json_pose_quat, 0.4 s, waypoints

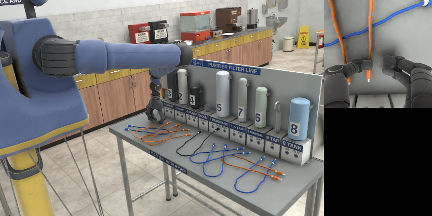R 726 164 10, -1 12 -99, -15 98 12, 22, tips 0 -23 158, 15 21 160, -15 22 160. Camera -225 -1323 788, 52 77 -36, 81 -59 -8
{"arm": {"position": [0.726, 0.164, 0.010], "rotation": [0.000, -0.076, 0.995, 0.060], "gripper": 0.022, "thumb": [0.000, -0.023, 0.158], "index": [0.015, 0.021, 0.160], "middle": [-0.015, 0.022, 0.160]}}

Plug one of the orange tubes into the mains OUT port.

{"arm": {"position": [0.730, 0.157, 0.040], "rotation": [0.002, -0.077, 0.996, 0.038], "gripper": 0.023, "thumb": [0.000, -0.023, 0.159], "index": [0.015, 0.022, 0.160], "middle": [-0.015, 0.021, 0.160]}}
